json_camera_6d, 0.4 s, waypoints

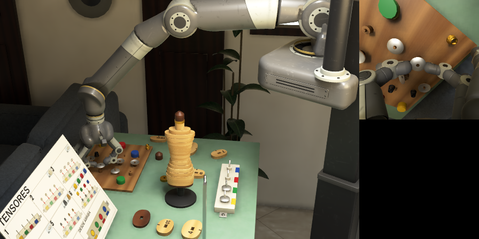R -279 160 1776, 1 89 46, -94 17 -31, 21, tips 0 -25 158, 30 105 171, 0 19 160, -30 105 171. Base. Camera 981, -1 -89 -45
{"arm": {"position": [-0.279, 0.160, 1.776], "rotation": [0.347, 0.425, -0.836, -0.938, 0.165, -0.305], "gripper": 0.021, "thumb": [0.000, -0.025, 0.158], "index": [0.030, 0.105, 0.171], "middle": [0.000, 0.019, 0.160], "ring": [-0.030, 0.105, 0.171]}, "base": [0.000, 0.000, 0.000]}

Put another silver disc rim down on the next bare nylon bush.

{"arm": {"position": [-0.222, 0.131, 1.772], "rotation": [0.339, 0.426, -0.839, -0.941, 0.160, -0.298], "gripper": 0.007, "thumb": [0.000, -0.024, 0.157], "index": [0.030, 0.104, 0.172], "middle": [0.000, 0.015, 0.158], "ring": [-0.030, 0.104, 0.172]}, "base": [0.000, 0.000, 0.000]}
